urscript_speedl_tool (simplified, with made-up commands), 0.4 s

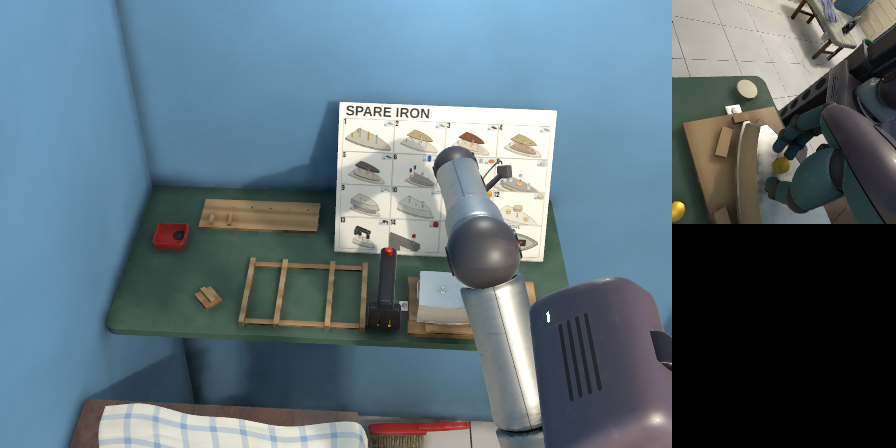R 288 1094 1037, 0 100 0, 60 1 -80, 26, tips 15 26 124, 24 68 125, 6 68 125, -10 40 65, -22 40 58. Base. Camera 2014, 0 67 74, 100 0 0

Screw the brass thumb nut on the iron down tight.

speedl(in_tool([-0.007, 0.007, -0.001, 0.00, 0.01, -1.60]), a=5)
rq_move(183)
set_thumb([0.000, 0.000, 0.000])
set_index([0.000, 0.000, 0.000])
set_middle([0.000, 0.000, 0.000])
set_ring([0.000, 0.000, 0.002])
set_little([0.001, -0.003, 0.003])
set_base([0.000, 0.000, 0.000])
